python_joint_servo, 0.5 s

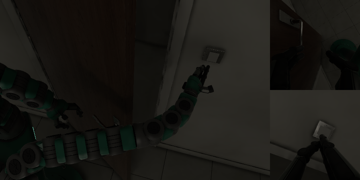R joints -32 17 25 6 64 17 63, 965 -99 1276, 79 62 5, 31 -33 -89, 0, tips 0 17 141, 12 20 157, -12 20 157. L joints -37 -5 -9 31 14 17 47, 373 -18 1096, 37 -14 -92, -89 -33 -31, 59, tips 0 39 145, 12 -37 146, -12 -37 147. Camera 397 -583 2098, 25 50 -83, 91 -42 2
right.servo_j([-0.555, 0.304, 0.441, 0.107, 1.118, 0.296, 1.097])
right.gripper.move(0.000)
right.move_thumb(0.000, 0.017, 0.141)
right.move_index(0.012, 0.020, 0.157)
right.move_middle(-0.012, 0.020, 0.157)
left.servo_j([-0.650, -0.095, -0.150, 0.544, 0.246, 0.292, 0.813])
left.gripper.move(0.059)
left.move_thumb(0.000, 0.039, 0.145)
left.move_index(0.012, -0.037, 0.146)
left.move_middle(-0.012, -0.037, 0.147)

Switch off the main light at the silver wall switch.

right.servo_j([-0.567, 0.191, 0.525, 0.209, 0.936, 0.248, 0.877])
right.move_thumb(0.000, 0.035, 0.125)
right.move_index(0.012, 0.015, 0.157)
right.move_middle(-0.012, 0.015, 0.156)
left.servo_j([-0.653, -0.096, -0.153, 0.544, 0.248, 0.291, 0.815])
left.move_index(0.012, -0.038, 0.146)
